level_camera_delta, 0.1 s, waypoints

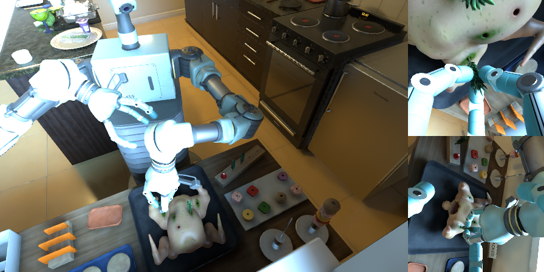R -190 458 463, 77 62 -17, 17 -45 -88, 100, tips 0 -58 147, 50 29 147, -50 29 147. L -147 627 307, -17 96 -24, 31 -18 -93, 9, tips 0 12 146, 11 -6 146, -11 -6 146. Base. Camera 739, -3 74 68, 100 4 0

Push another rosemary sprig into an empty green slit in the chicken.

R500500500500500500500t500499500i500500500m500500500 L501500500501501499491t500492496i491506496m511504495 B500499500
